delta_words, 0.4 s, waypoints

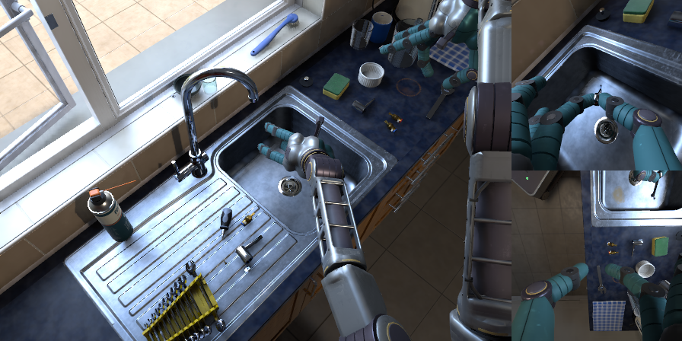R 494 808 813, 0 100 0, -71 0 71, 34, tips 0 -32 232, 37 160 210, 0 30 234, -37 162 209. L 131 1112 799, -10 67 74, 96 25 -10, 0, tips 0 15 231, 37 -113 234, 0 -10 233, -37 -118 234. Camera 1301, -1 85 53, 100 1 0

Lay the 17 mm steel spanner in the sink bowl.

R up 1 tipaway 0 open 1t500500500i500506494m500500500r500503497 L left 32 down 109 near 79 tipnear 11 ccw 2 tipleft 2t500485494i500500500m500527486r500500500
